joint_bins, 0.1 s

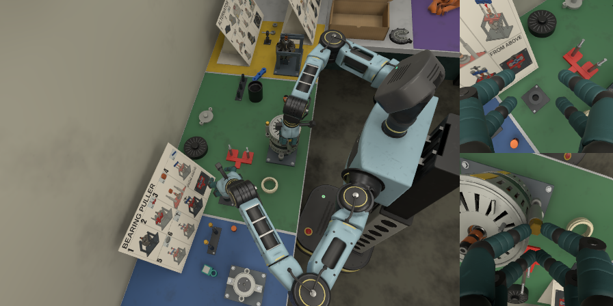R joints 95 18 -90 112 -90 87 153, 365 21 174, 8 4 -100, -52 86 0, 8, tips 17 -13 130, 19 12 130, -19 4 131, -19 -6 130. L joints 81 91 -76 126 -95 53 -77, 494 299 236, 61 -28 -74, -42 -91 0, 47, tips 19 32 131, 19 -32 131, -19 -32 131, -19 32 131. Torso joints 707. Base. Camera 168 585 1198, 32 -36 -88, -87 -48 -12

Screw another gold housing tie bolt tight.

128 128 128 128 128 128 130 23 128 125 128 128 131 128 128 131 128 128 125 128 128 128 128 128 128 128 128 108 128 128 128 128 128 128 128 128 128 128 128 128 128 128 128 128
